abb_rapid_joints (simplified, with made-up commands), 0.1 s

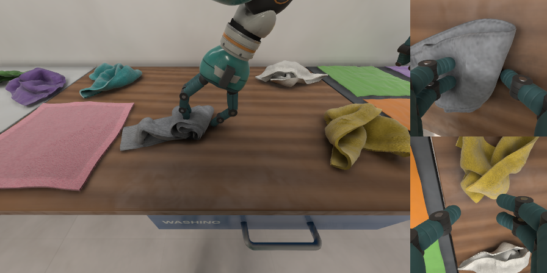R joints 79 87 -75 94 108 -75 -67, 457 -384 950, 0 18 -98, 0 98 18, 40, tips 0 -29 145, 12 28 146, -12 28 147. L joints 89 13 -83 67 -105 98 -20, 462 7 829, 3 38 -92, -6 -92 -39, 50, tips 0 34 145, 12 -33 146, -12 -34 146. Torso joints 478. Base. Head 0 45. Camera 189 0 1035, 71 0 -71, 0 -100 0
T_ROB_R: MoveAbsJ [79.0,86.8,-75.0,94.3,108.2,-75.3,-67.3], v10, fine, tool0;
T_ROB_R: g_MoveTo 39.7;
T_ROB_R: Set_thumb [0.0,-28.9,145.4];
T_ROB_R: Set_index [11.5,27.8,146.5];
T_ROB_R: Set_middle [-11.5,28.0,146.9];
T_ROB_L: MoveAbsJ [88.7,12.6,-83.5,67.4,-105.5,97.7,-20.2], v10, fine, tool0;
T_ROB_L: g_MoveTo 50.1;
T_ROB_L: Set_thumb [0.0,33.7,145.1];
T_ROB_L: Set_index [11.5,-33.5,146.5];
T_ROB_L: Set_middle [-11.5,-33.6,146.5];
Set_torso [478.5];
Set_base [0.0,0.0,0.0];
Set_head [0.1,45.0];

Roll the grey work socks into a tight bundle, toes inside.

T_ROB_R: Set_thumb [0.0,-29.0,145.4];
T_ROB_R: Set_index [11.5,27.5,146.8];
T_ROB_R: Set_middle [-11.5,27.7,146.9];
T_ROB_L: MoveAbsJ [89.1,11.6,-84.4,66.0,-105.6,98.8,-20.5], v60, fine, tool0;
T_ROB_L: g_MoveTo 42.9;
T_ROB_L: Set_thumb [0.0,29.8,145.1];
T_ROB_L: Set_index [11.5,-28.6,146.4];
T_ROB_L: Set_middle [-11.5,-28.8,146.5];
Set_base [0.0,-0.1,0.0];
